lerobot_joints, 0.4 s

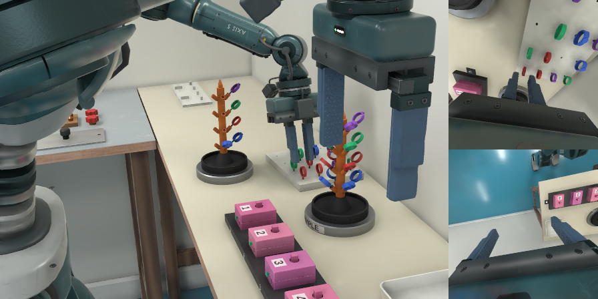R joints 1 102 14 126 -72 95 -142, 315 -362 324, 0 0 -100, 0 100 0, 110. L joints 76 46 -99 81 -84 60 125, 510 227 67, 1 -26 -97, 100 5 0, 21. Torso joints 477. Base. Camera 88 -767 515, 24 90 -37, 96 -27 -5
{"right_j1.pos": 0.8, "right_j2.pos": 101.6, "right_j3.pos": 14.1, "right_j4.pos": 126.0, "right_j5.pos": -71.8, "right_j6.pos": 94.9, "right_j7.pos": -141.9, "right_grip.pos": 100, "left_j1.pos": 76.3, "left_j2.pos": 45.6, "left_j3.pos": -99.4, "left_j4.pos": 81.5, "left_j5.pos": -84.3, "left_j6.pos": 60.4, "left_j7.pos": 125.2, "left_grip.pos": 19, "t1.pos": 477.4, "forward.pos": 0.0, "left.pos": 0.0, "turn_left.pos": 0.0}

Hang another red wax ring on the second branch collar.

{"right_j1.pos": 0.8, "right_j2.pos": 101.6, "right_j3.pos": 14.1, "right_j4.pos": 126.0, "right_j5.pos": -71.8, "right_j6.pos": 95.0, "right_j7.pos": -141.9, "right_grip.pos": 100, "left_j1.pos": 74.3, "left_j2.pos": 44.0, "left_j3.pos": -99.7, "left_j4.pos": 79.1, "left_j5.pos": -84.7, "left_j6.pos": 58.6, "left_j7.pos": 124.3, "left_grip.pos": 19, "t1.pos": 477.4, "forward.pos": 0.0, "left.pos": 0.1, "turn_left.pos": 0.0}
